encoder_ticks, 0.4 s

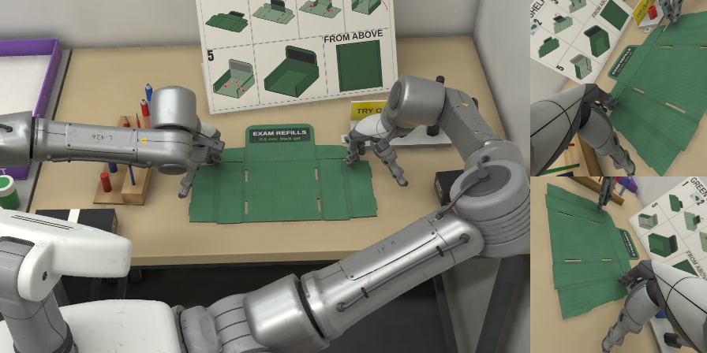R joints 6 112 -26 88 -50 48 132, 495 -593 37, -9 -16 -98, 87 46 -16, 104, tips 9 -10 133, 25 112 135, 7 113 135, -11 113 131. L joints 108 9 -87 85 77 -67 68, 573 -264 37, -7 18 -98, -81 56 16, 104, tips 9 10 133, 25 -112 135, 6 -113 135, -11 -113 131. Torso joints 560. Base. Camera -530 -152 1107, 70 -15 -70, -24 -97 -3
2112,3320,1757,3055,1484,2592,3546,104,9,-10,133,25,112,135,7,113,135,-11,113,131,3274,2146,1055,3019,2922,1290,2818,104,9,10,133,25,-112,135,6,-113,135,-11,-113,131,560,0,0,2048

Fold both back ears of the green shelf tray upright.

2113,3313,1760,3053,1474,2594,3551,104,9,-10,133,25,112,135,7,113,135,-11,113,131,3272,2146,1053,3019,2920,1292,2819,104,9,10,133,25,-112,135,6,-113,135,-11,-113,131,560,0,0,2048
